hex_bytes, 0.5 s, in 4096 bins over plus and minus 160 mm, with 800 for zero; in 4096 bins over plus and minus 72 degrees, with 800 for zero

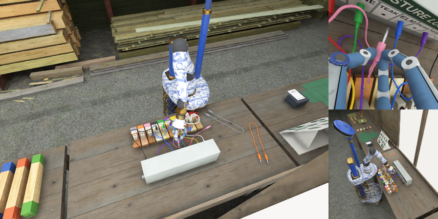R 57 991 562, -15 84 -52, -98 -20 -6, 5, tips 0 -21 146, 6 1 148, -3 2 146. Base. Camera 1092, -2 77 64, 100 3 0

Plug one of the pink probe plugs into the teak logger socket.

7C67CB9E88A383B70AE748007B682884D8338597B5833858800800800
